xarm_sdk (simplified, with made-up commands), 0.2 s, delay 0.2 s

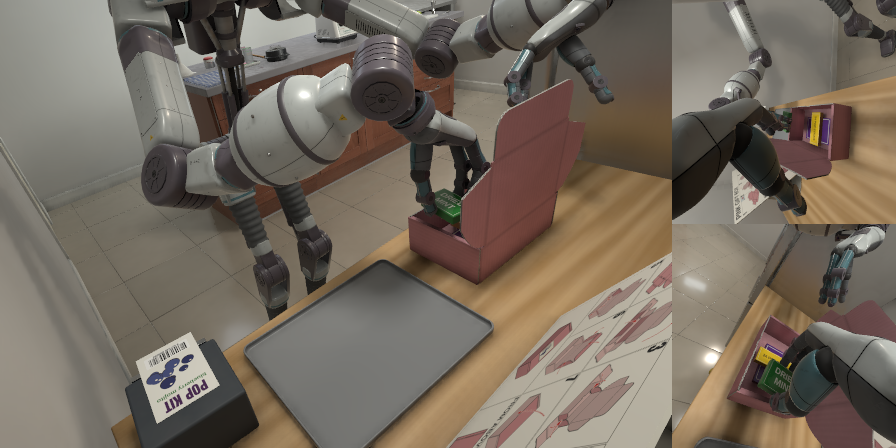R 753 -54 1003, 10 -3 -99, 18 98 -1, 50, tips 22 22 153, 30 92 154, 6 92 155. L 818 172 1109, 48 -39 -78, 65 76 2, 119, tips 21 14 152, 30 -127 154, 6 -130 154. Base. Camera 1120 -558 1363, -68 49 -54, 65 75 -14
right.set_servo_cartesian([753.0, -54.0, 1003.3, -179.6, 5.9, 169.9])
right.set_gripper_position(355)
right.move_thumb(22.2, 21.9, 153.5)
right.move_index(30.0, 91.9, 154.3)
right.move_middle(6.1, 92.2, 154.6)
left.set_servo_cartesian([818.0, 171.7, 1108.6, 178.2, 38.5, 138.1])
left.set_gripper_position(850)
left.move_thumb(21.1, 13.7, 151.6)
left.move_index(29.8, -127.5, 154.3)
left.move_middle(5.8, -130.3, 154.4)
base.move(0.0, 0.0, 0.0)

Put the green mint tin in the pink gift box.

right.set_servo_cartesian([772.4, 23.3, 962.9, -179.5, 5.9, 177.0])
right.set_gripper_position(250)
right.move_thumb(23.5, 39.4, 151.0)
right.move_index(29.6, 81.3, 152.6)
right.move_middle(6.5, 85.9, 152.5)
left.set_servo_cartesian([818.5, 172.0, 1108.1, 178.3, 38.5, 138.1])
left.set_gripper_position(849)
left.move_thumb(21.9, 13.4, 151.2)
left.move_index(30.0, -129.5, 153.4)
left.move_middle(5.8, -129.9, 154.3)
base.move(0.0, -0.1, 0.0)
